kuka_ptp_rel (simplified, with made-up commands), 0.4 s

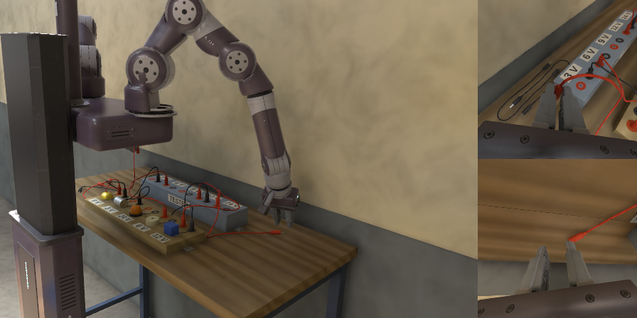R joints 46 33 85 45 -99 -25 36, 379 -390 889, 43 14 -89, -35 94 -2, 27. L joints 66 50 39 103 -102 -55 149, 305 298 989, 61 -59 -54, -78 -57 -26, 11. Torso joints 887. Base. Camera -512 -1049 1348, 70 67 -25, 70 -71 5

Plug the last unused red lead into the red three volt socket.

R: PTP_REL {A1 -0.07, A2 -0.04, A3 0.03, A4 0.01, A5 0.05, A6 0.04, A7 0.02}
L: PTP_REL {A1 3.28, A2 0.77, A3 2.77, A4 4.54, A5 3.00, A6 3.91, A7 3.62}
L: GRIP(0.0)
